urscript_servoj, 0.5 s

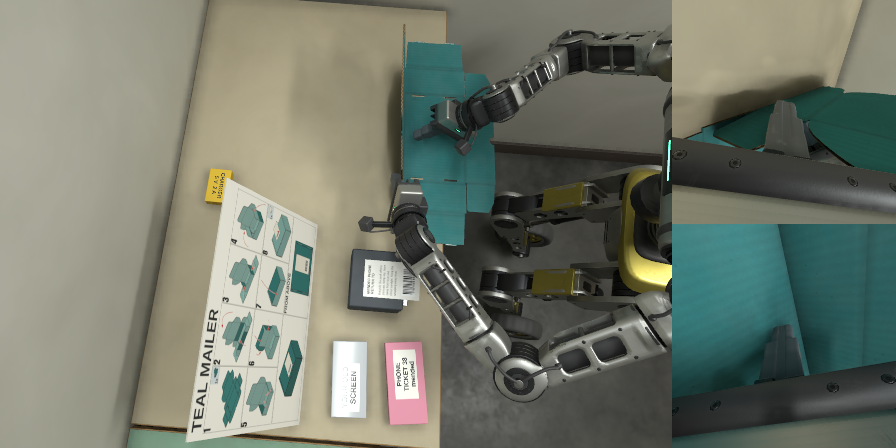R joints 31 29 -48 114 15 -80 -45, 494 -108 17, 64 11 -76, 75 12 65, 0. L joints 48 35 -56 88 91 -48 40, 527 33 57, 26 -79 -55, 4 -56 83, 0. Torso joints 363. Base. Camera 581 427 1011, 5 -27 -96, -97 -23 1
servoj([0.5401, 0.5123, -0.8459, 1.9832, 0.2658, -1.4003, -0.7800]) # right
rq_move(255) # right
servoj([0.8443, 0.6053, -0.9771, 1.5373, 1.5918, -0.8311, 0.6909]) # left
rq_move(255) # left
set_torso([0.363])
set_base([0.000, 0.000, 0.0000])

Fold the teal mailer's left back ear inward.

servoj([0.5371, 0.5128, -0.8479, 1.9713, 0.2691, -1.4004, -0.7808]) # right
rq_move(253) # right
servoj([0.9352, 0.6614, -1.1313, 1.7878, 1.0774, -0.9519, 1.0792]) # left
rq_move(253) # left
set_torso([0.362])
set_base([0.000, 0.000, 0.0010])
